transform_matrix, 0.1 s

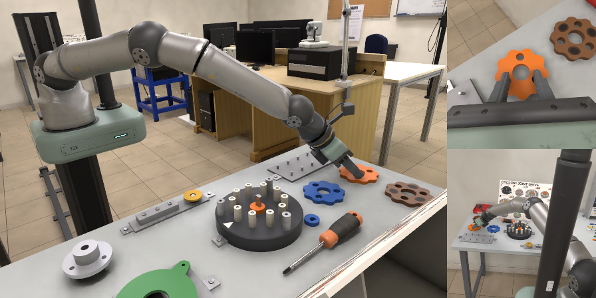R 688 521 19, 35 59 -73, 86 -51 0, 39. Base. Camera 1055 -118 389, -76 51 -40, 58 81 -6
matrix: 0.376 0.858 0.349 0.688 0.625 -0.513 0.588 0.521 0.684 -0.003 -0.730 0.019; gripper: 0.039
base: 0.000 0.000 0.000

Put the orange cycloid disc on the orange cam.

matrix: 0.377 0.858 0.348 0.688 0.625 -0.513 0.588 0.521 0.683 -0.004 -0.730 0.019; gripper: 0.002
